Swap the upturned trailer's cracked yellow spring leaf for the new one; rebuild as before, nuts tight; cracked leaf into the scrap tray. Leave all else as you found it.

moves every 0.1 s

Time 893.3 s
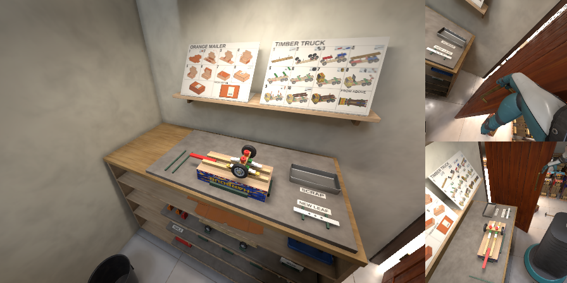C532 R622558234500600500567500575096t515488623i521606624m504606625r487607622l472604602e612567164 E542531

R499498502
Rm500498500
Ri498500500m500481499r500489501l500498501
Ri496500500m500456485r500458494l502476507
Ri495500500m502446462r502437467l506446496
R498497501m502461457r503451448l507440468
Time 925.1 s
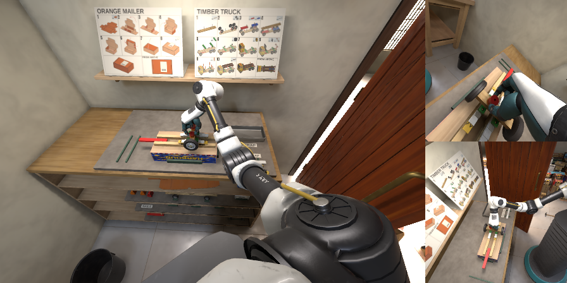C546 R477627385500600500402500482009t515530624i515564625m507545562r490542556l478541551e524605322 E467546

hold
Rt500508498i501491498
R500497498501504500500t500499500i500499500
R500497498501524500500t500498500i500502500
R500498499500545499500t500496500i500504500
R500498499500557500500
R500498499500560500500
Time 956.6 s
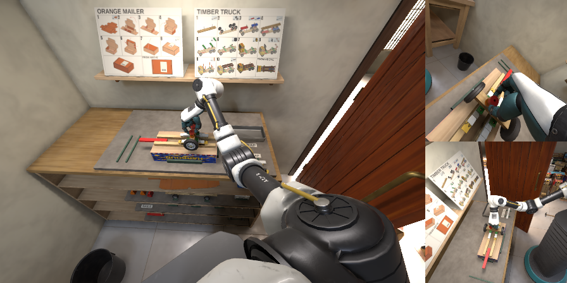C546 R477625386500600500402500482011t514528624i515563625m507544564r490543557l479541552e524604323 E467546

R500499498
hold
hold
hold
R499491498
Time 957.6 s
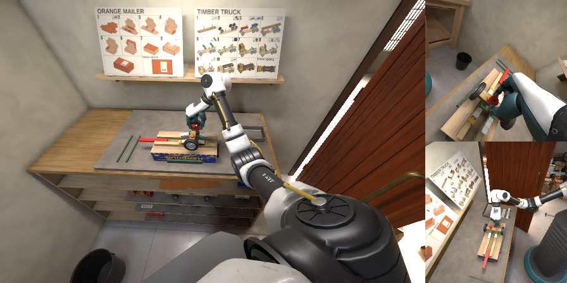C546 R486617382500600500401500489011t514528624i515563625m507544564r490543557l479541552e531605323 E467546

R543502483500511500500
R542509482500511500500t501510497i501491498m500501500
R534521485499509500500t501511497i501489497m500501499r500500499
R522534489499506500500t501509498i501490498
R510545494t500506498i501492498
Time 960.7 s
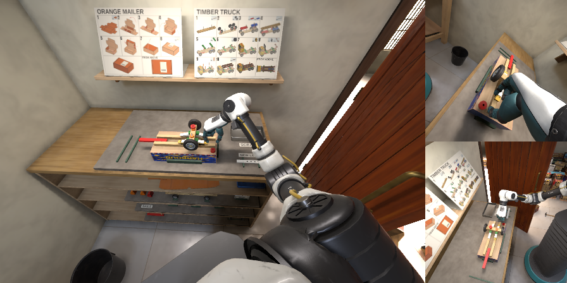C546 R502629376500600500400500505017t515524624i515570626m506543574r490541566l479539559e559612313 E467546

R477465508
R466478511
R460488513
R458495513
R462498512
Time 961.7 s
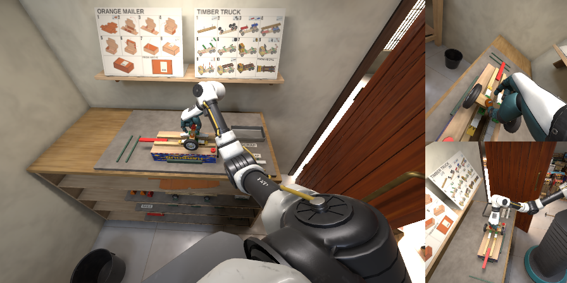C546 R477625386500600499400500505017t515524624i515570626m506543574r490541566l479539559e526609319 E467546

R500515498t501504501i500494500
R500510498
R500505498t500505500i500493500
R499501499t500506500i500494500
Rt500503499i500496499
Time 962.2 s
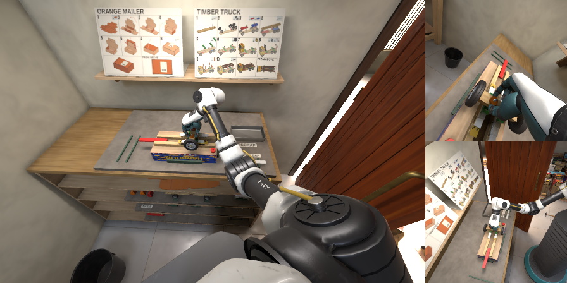C546 R477631386500600500400500505009t515529625i515564626m506543574r490541566l479539559e526610318 E467546

Rt501507498i501493497m500500499r500500499l500500499
Rt500508497i501492497m500500497r500500497l500500497
Rt500510497i501491497
Rt500511497i501490497m500500497r500500497l501501497
Rt500507499i501494499m500500497r500500497
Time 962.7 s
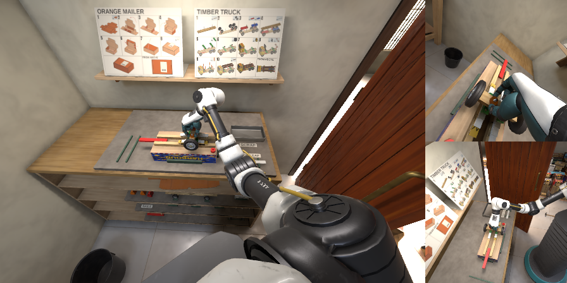C546 R477631386500600500400500505008t515530624i515562625m506543571r490541562l479540556e526610318 E467546

Rt501506499i501495499m500500497l500501498
Rm500500497r500501498
R500495498t500506499m500501498
R500488498
R500479498
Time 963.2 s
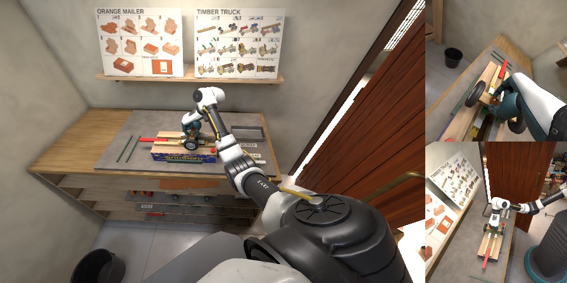C546 R477629385500600499400500505008t515530625i516563625m506544567r490542560l478541554e526610318 E467546

R501471498
R507471496
R516477492
R527486488
R536493485
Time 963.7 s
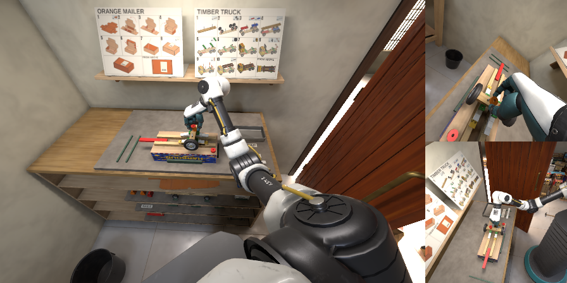C546 R483619383500600500400500505009t515530625i516563625m506544567r490542560l478541554e532608321 E467546

R540499483t501507498i500494498
R540503483t501508498i500493498r499500499l500500499
R534512485t501509498i501491498m500500499r499501498
R525523488t501507498i501492498m500500498l500501498
R514535492t501505499i501494499m500500499l501500499
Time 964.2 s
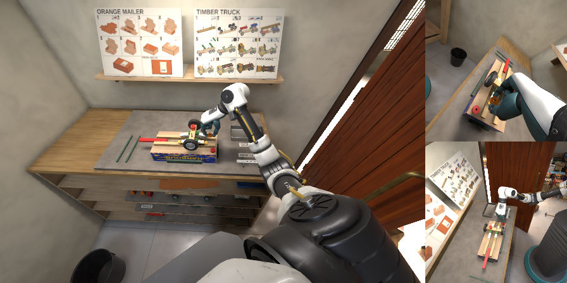C546 R500623377500600500400500505008t515530624i515562626m506544566r490542558l478541553e556611316 E467546

R505542496r500500501l501500500
R501541499m500500501l501499501
R500534499r500499501
R500525499
R499516499
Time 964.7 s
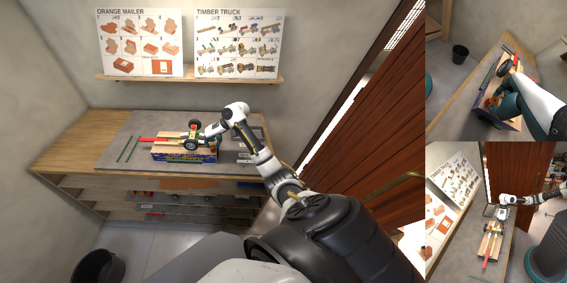C546 R502642376500600499400500505008t516530625i515563626m506544566r490542559l479540553e558616309 E467546

R499509499
hold
hold
Rt500506498m500500501
hold
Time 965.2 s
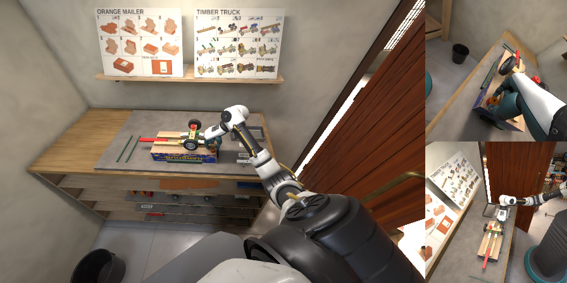C546 R502644376500600500400500505008t516530625i515563626m506544566r490541559l479540553e558617309 E467546

hold
hold
hold
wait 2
R499499499
hold
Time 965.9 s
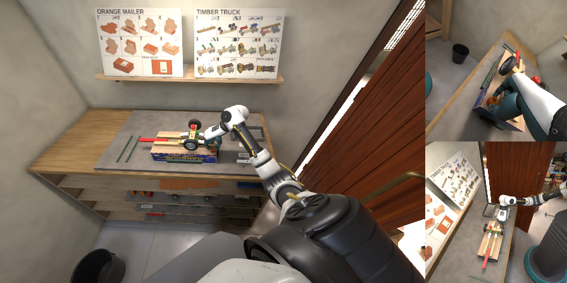C546 R502644376500600500400500505008t515530624i515563626m506544567r490541559l479540553e558617308 E467546

hold
hold
hold
hold
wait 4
Rt500504500i501495499
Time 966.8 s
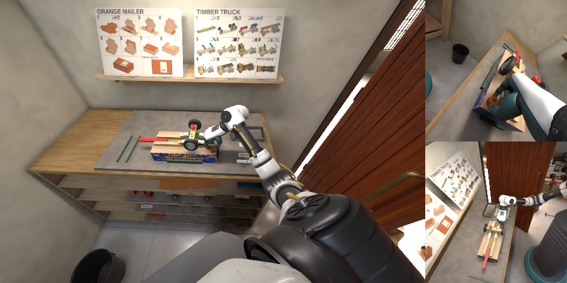C546 R502644376500600500400500505008t516530624i515563626m506544567r490541559l479540553e558617308 E467546

Rt500501500i500498500
Rt500499500i500501500
Rt500497500i499503500
Rt500495500i499505500
Ri500504500
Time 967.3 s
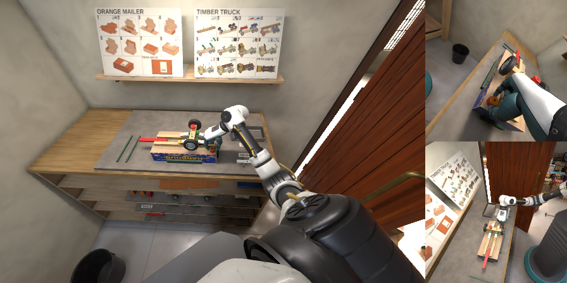C546 R502644376500600500400500505015t515526624i515567626m506544567r490541559l479540553e558617308 E467546

Rt500499500i500503500m500500502r500500502l500500502
Ri500501499r500499505
Rm500500502
Rm500500502r500499503l500500502
Rm500500502r500500502
Rm500500502r500500502l500500502
R499497499m500500502
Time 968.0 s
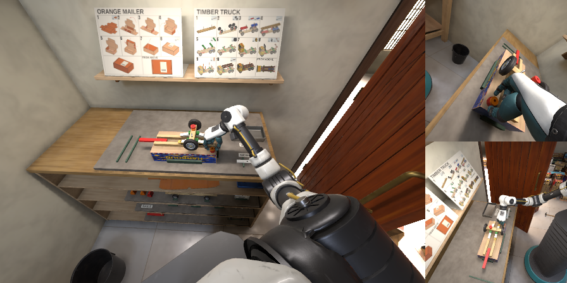C546 R502644376500600500400500505016t515526624i515569625m506544571r490540565l478540557e558617308 E467546

R500491499m500500502l500500502
R500482499m500500502
R500469499m500500502l501500501
R499459499l501499501
R499452499500501500500
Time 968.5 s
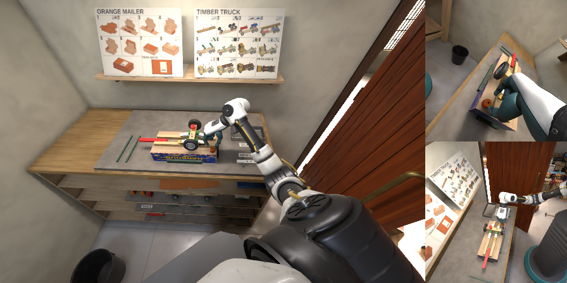C546 R502634376500600500400500505016t515526624i515569625m506544574r490540566l479540559e559614312 E467546

R498452500500505500500t500496500i500503500
R494460504500516500500
R490471507500527500500i500503500
R486484511500537500500
R484493513500542500500
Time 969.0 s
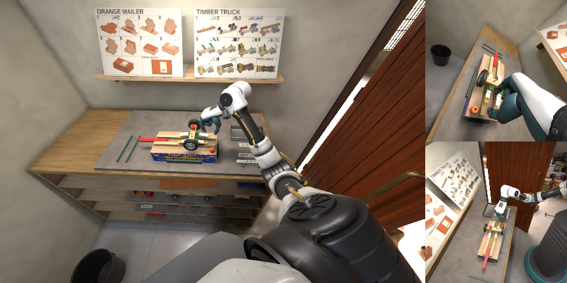C546 R499618379500600500407500537021t515522624i515572625m506544574r490540566l479539560e555612315 E467546

R482498514500545500500
R482499514500546499500
R483499514500546499500
R483499513501546499500
R483500513501546499500
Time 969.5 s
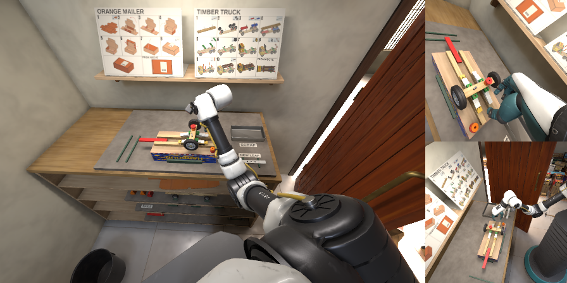C546 R491617387499600499459500591021t515522624i515572625m506544574r490540566l479539560e525619309 E467546

R483499513500546499500
R484499514500546498500
R483499514500546498500
R483499514500546498500
R483499513501545499500
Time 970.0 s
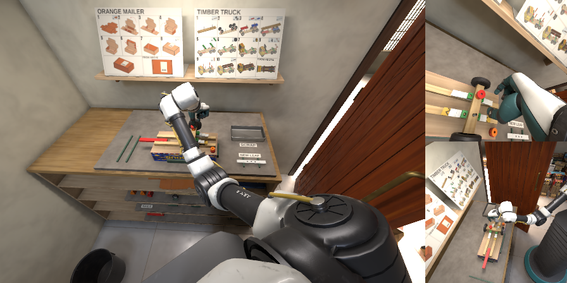C546 R484617394499600499529501596021t515522624i515572625m506544574r490540566l479539560e501609308 E467546

R486501511501542499500
R489504508501538500500
R494511505500535500500
R497517502500532500500
R499519499500524500500
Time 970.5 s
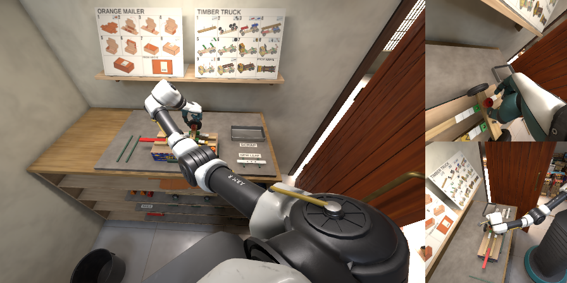C546 R479622399500600500585500552021t515522624i515572625m506544574r490540566l479539560e492593315 E467546

R499515498501515500500t500506500i500494500
R500510498500507500500i500490500
R499505498t500506500i500495500
R500501498t500505500i500495500
Rt500500499i500499500
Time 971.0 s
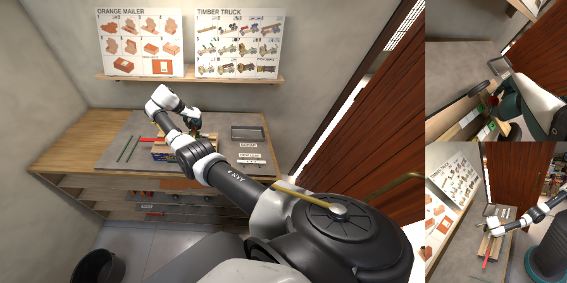C546 R478627399500600500592500540011t515528625i515565626m506544574r490540566l479539560e491589317 E467546

Rt500505498i501493498m500499499r500500499l500500499
Rt501511497i502487496m500500497r500500497l500500497
Rt501515496i502485495m500500497l501500497
Rm500500497r500500497
Rt501515496m500500497r500500497l501501498
Rm500500497l501501498
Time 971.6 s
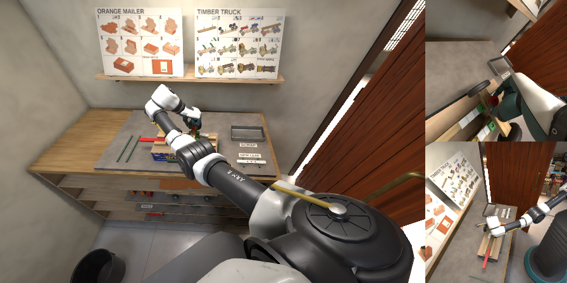C546 R478627399500600500592500540009t515529624i515563625m507544569r490540561l479540556e491589317 E467546

Rm500500497r500500497l500500498
Rm500500497l500500498
Rm500500497r500501497l500500498
hold
Rm500500497r500501498l500501498
R500498498
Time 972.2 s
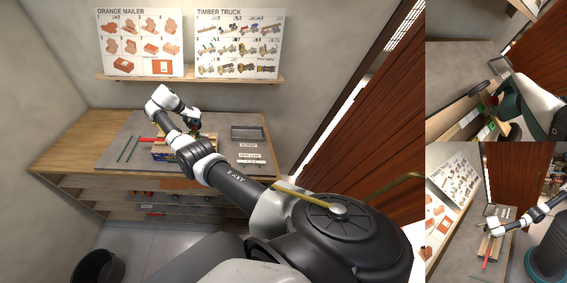C546 R478627399500600500592500540009t515529624i515563625m507544564r490541558l479540552e491589317 E467546

hold
Rm500501499r499501499l500501499
hold
R500498498501496500500t501515495i503484495r500501499
R501498498501489500500
R501498498500483500500
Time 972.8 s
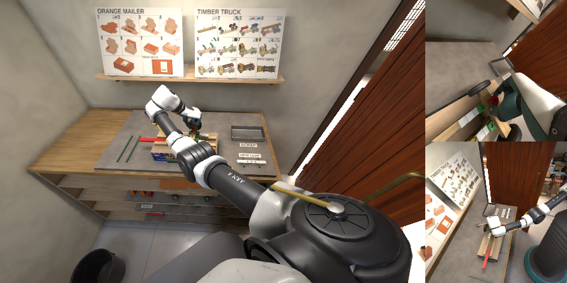C546 R479627398500600500589500546010t516529624i516563625m507545562r490542556l478542551e492592315 E467546

R501498498500480500500
R500498499500480500500
R500498499501480500500
R500498499500472500500
R500498499500457500500
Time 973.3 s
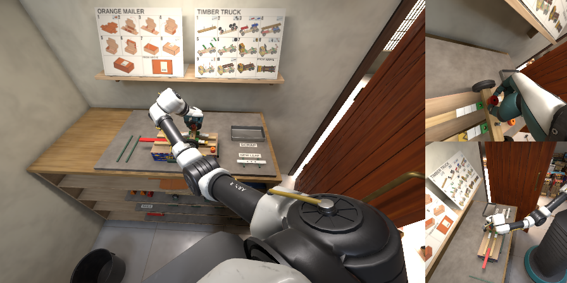C546 R479627399500600500570500571010t517529624i516563625m507545562r490542556l478542551e496603310 E467546

R500498499500445500500
R500498499501440500500
R499498498501439500500
R499498498500439500500
R499498498500438500500
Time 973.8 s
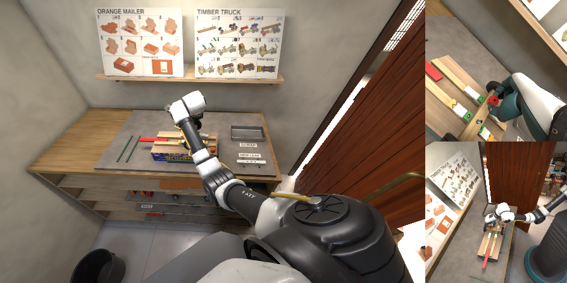C546 R478627399500600500484500599010t517529624i516563625m507545562r490542556l478542551e511614309 E467546

R499498498500439500500
R499498498500438500500
R499498498499439500500
R500498497499443501500t500508498i501492497
R500498497499451501500t501500500i500501500
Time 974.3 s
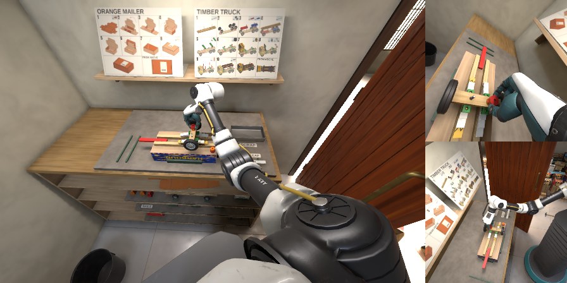C546 R478627399501600501404501528010t516529624i516563625m507545562r490542556l478542551e523604322 E467546

R500498498499457501500t500498500i500502500
R499497498499473500500t500496500i500503500
R500497498500503500500
R500498497500529500500
R501499497500544500500
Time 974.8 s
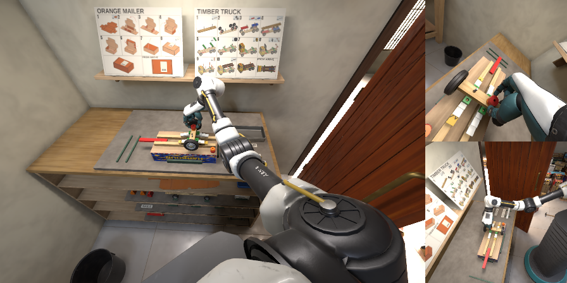C546 R478627398500600500400500507016t517525624i516567625m507545562r490542556l478542551e522599325 E467546

R500498498500553500500t499500500i500502500m500499505r500500503l500499504
R499498499501558500500m500498507r500499503l500499503
R499498499501561500500m500498507r500498507l501498505
R499498499500561500500m499500506r500499505l500500503
R500498499500561500500i499500500m499501505l500500503
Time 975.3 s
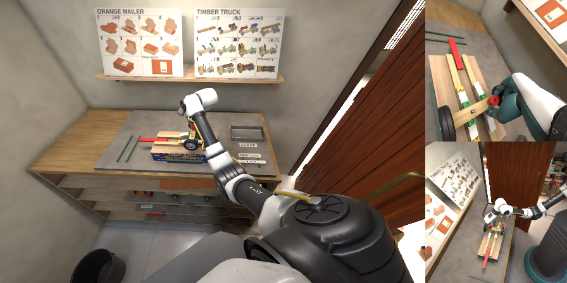C546 R478627399500600500449500586016t516525624i516569625m507543571r490540562l478540556e516614312 E467546

R500498500500562499500m500500502r500500502l500500502
R500499499500561499500t499499500m500500502r500500502
R500498499500561499500t499499501r500500502l500500501
R500498498500561499500r500500502l500500501
R500497498500557498500t500504500i500496500l501499502
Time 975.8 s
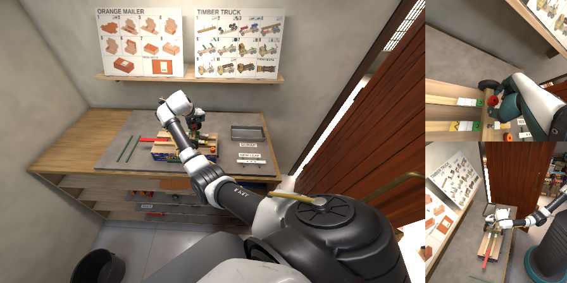C546 R479627399499600500549501587017t515524625i515569625m506543574r490540565l478540558e499607309 E467546

R499497498500550498500t500506500
R500498498500545499500i500495500
R500498498500523500500t500501500i500499500
R500497498500491500500t501504499i501496499m500500499r500500499l500500499
R501498499500468500500t501511497i501490497m500500497r500500497l500500497
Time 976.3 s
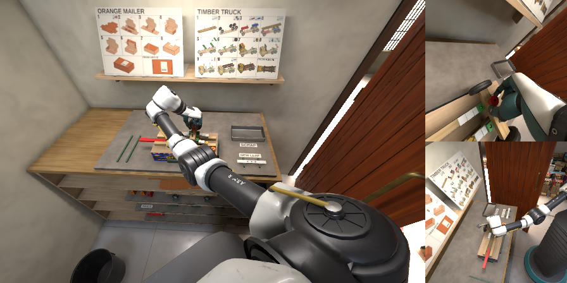C546 R479627398500600500584500554011t515528625i515565625m506543574r490540566l479539560e493595314 E467546

R501498498500454500500t502517495i502485495
R500498499500446500500m500500497r500500497l501500497
R500498499501441500500t500517495i502485496m500500497r500500497
R500497499501439500500m500500497l501501498
R499497499501438500500m500500497r500500497l500501498
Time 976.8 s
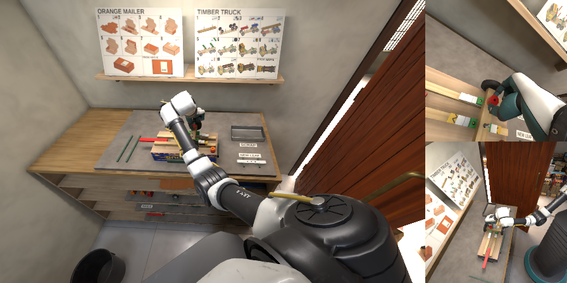C546 R479627399500600500521500598009t516530624i515563625m506543569r491540562l479539556e504612307 E467546

R499498499501438500500t499516495i503485495m500500497l500500498
R499498499500438500500m500500497r500500497l500500498
R499498498500438501500
R499498498499438501500m500501497r499501498l500501498
R499498498499438501500
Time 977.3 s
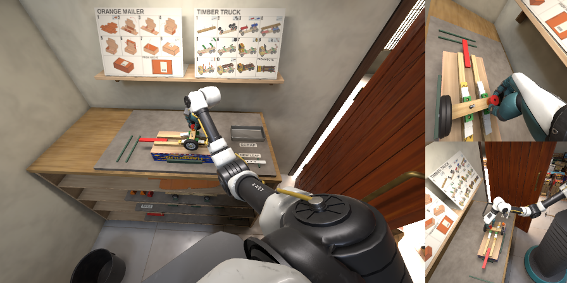C546 R478627399501600500426500568008t515530624i516563625m506544565r491540558l479540553e521610317 E467546

R499497498500445501500
R499497497500453501500m500501499r500501499l500501499
R499497497500459501500
R499497497499470501500
R499497498500484500500r500502499
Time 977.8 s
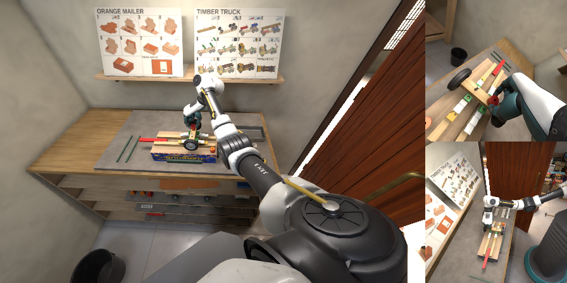C546 R478627398500600500401500486009t514530624i516563625m506545563r490542556l478541551e520593329 E467546

R499497498500495500500
hold
hold
Rt501511497i501489497
R500498498500504500500t500503499i500497499
R500498498500517500500t500499500i500501500
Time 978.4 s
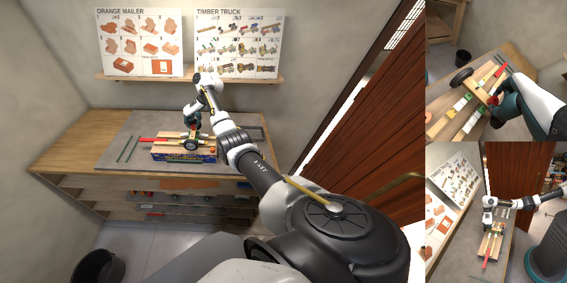C546 R478627398500600500402500482010t514529624i516563625m506545563r490543556l478541551e519591329 E467546

R500498498500532500500t500497500i500504500
R500498498500543500500
R500498498500552500500
R500499499500557500500t500499500
R499499499500560500500t500499500m500500501r500500501
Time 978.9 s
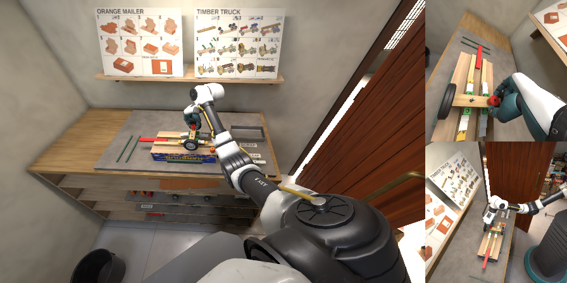C546 R478627398500600500416500554015t514526624i516567625m506545563r490543556l478541551e522609318 E467546

R499498499500561500500i500501500m500499505r500499502l500499501
R500498499500562499500t501499500m500499506r500498506l500498505
R500499499500562499500i499501500m500500506r500499504l500499504
R500499499500561499500i499501500m500500506r500498506l501499506
R500498498500560499500m500500502r500499505
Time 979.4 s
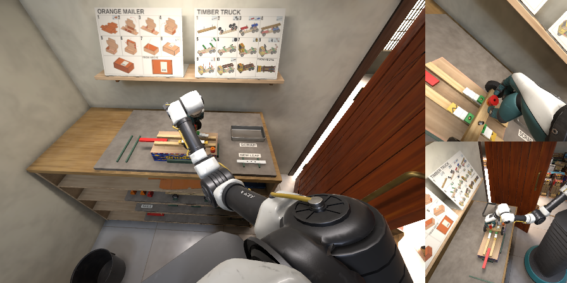C546 R478627399499600500494500600017t515525624i515568625m506544569r490542561l478540555e506613308 E467546

R500498498500560498500m500500502r500499503l501499504
R500498498500559498500t500505500i500496500m500499503r500500502l500500502
R500498498500553498500
R500498498500546499500i500496500
R500497498500531500500t501500500i500499500
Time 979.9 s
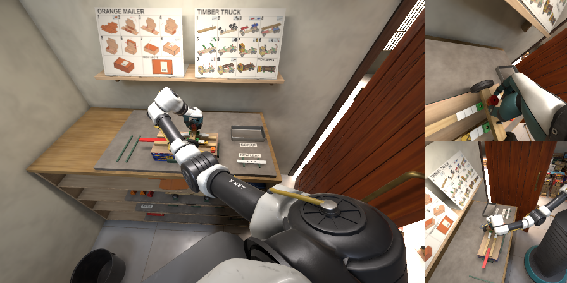C546 R479627399500600500582500557012t514527624i515566625m507543574r490540566l479539560e493596314 E467546

R500497499500501500500t502506499i501495499m500501499r500500499l500500499
R501498499500474500500t502512497i501489497m500500497r500500497l501500497
R501498498500457500500t502514496i502488496m500500497
R500498498500447500500t500512497i501491498m500500497r500500497l501501497
R500498499501442500500t498509497i501493498m500500497r500500497
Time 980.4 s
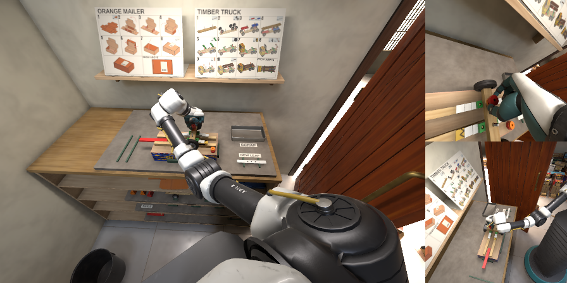C546 R479627399500600499555501584010t517529624i515564625m507543571r490540563l479539557e498605309 E467546

R500498499501439500500t498510497i501491497m500500497l500500498
R499498499501439500500t498512497i502489497m500500497r500500497l500500498
R499498499500439500500t499513496i502487496m500500497l500500498
R499498499500439500500m500500497r500501497l500501498
R499498499500439500500t499514496i502486496m500500497l500501498
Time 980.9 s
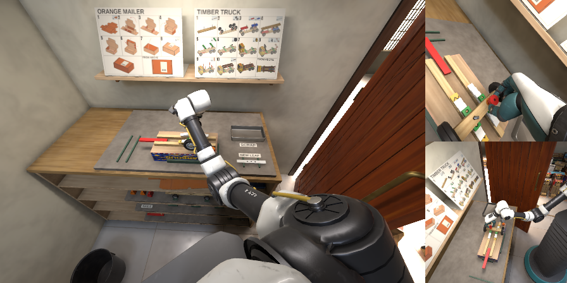C546 R478627399501600500466500594009t516530624i515564625m507544566r491540559l479540554e514614311 E467546

R498498498500438500500r499501498l500501498
R498498498499438501500m500501498
R499497498499442501500t499508498i501492498m500501499
R499497498499450501500t501501500i500499500m500500501r501500501l500500501
R499497497500457501500t501498500i500502500
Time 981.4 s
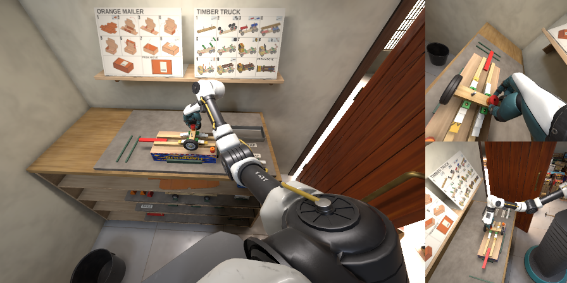C546 R478627399501600500402501521010t515529624i515564625m507544563r490541557l478541551e522600325 E467546

R499498497500471501500t500498500i500503500
R500498498500500500500
R501498498500527500500i500501500
R501498498500544500500
R501498498500553500500
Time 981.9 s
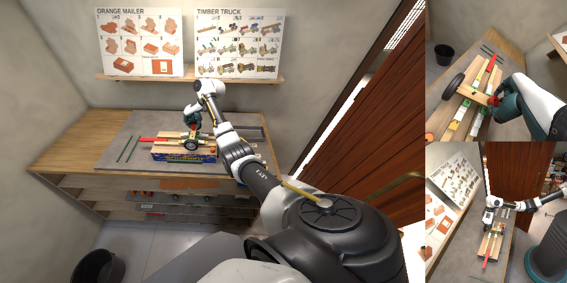C546 R478627398500600500402500521014t515527624i515567625m507544565r491541558l478541552e523603323 E467546

R499498499500558500500t500499500m500499503r499499502l500500502
R499499499501561500500i500501500
R499499499501561500500l501499502
R500499499500562500500t500499500m500500502r500500502l501498503
R500498499500561499500t500499500m500499503
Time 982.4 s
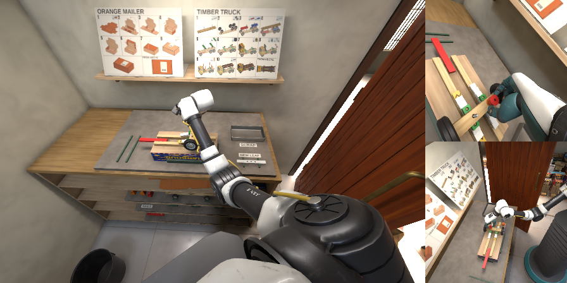C546 R478627399499600500467500594015t515526624i515568625m507543568r490540560l479540555e513614310 E467546

R500498499500561499500t500499500m500499503r500500502l500499503
R500498498500561499500m499500502r500500502
R500498498500561499500m499500502r500500502l500500502
R499497498500558499500t500504500i500496500m500502504r500500504l500500502
R499497498500551499500r500500503
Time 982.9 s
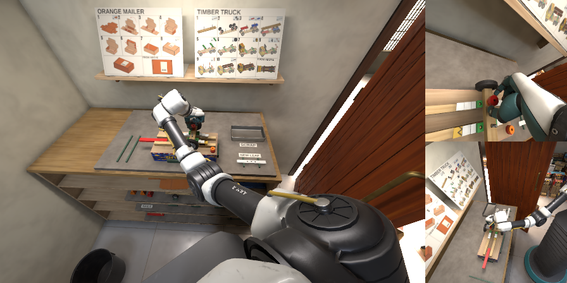C546 R479627399499600500555500583015t515525624i515569625m506542571r490540564l478539559e496604310 E467546

R500498498500546499500i500496500m500501502
R501498498500526499500t500499500i500501500
R500497499500495500500t501505499i501495499m500500499r500500499l501500499
R500498499500469500500t502512497i502489497m500500497r500500497l501500497
R500498498500455500500t502515496i502486496
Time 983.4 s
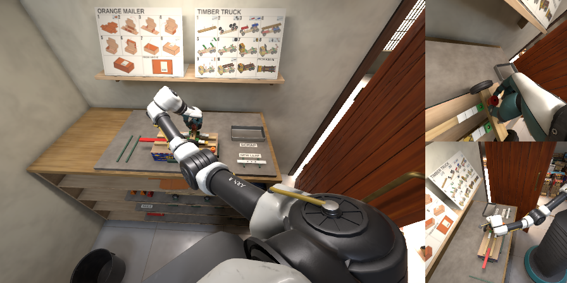C546 R479627399500600500578500563010t515528624i516564625m506543573r490540565l479539558e494599312 E467546

R500498498500446500500m500500497r500500497l501500497
R500498499500442500500t500514496i502487496m500500497r500500497
R500498499501439500500t499514496i502486496m500500497r500500497l501500498
R499498499501439500500m500500497r500500497l500500498
R499498499501438500500m500500497r500500497l500500498
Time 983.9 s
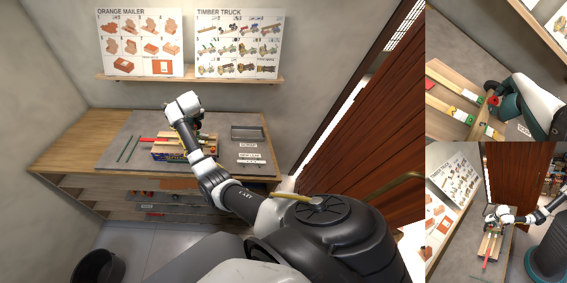C546 R478627399500600500492500600009t516530624i516563625m507544568r491540560l479539555e507613308 E467546

R499498499500439500500
R499498498500439500500m500500497r500501498l500501498
R499498498499438500500
R499498498499438501500
R500497498499443501500m500501498r499501499l500501499
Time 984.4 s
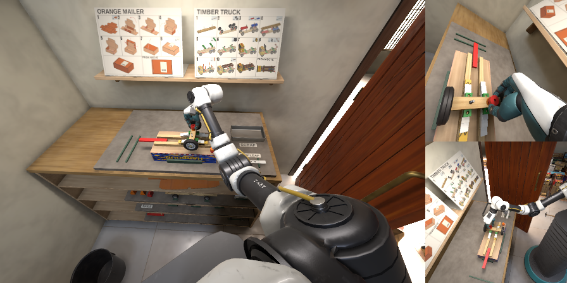C546 R478627399501600501415501553009t516529624i516563625m507544564r491540557l479540552e522607320 E467546

R500497498499452501500
R500498498499458501500
R499498497500469501500t499514496r500502499l500501499
R499497497500483500500t499509498i501491498
R499497497500494500500t498505499i500495499
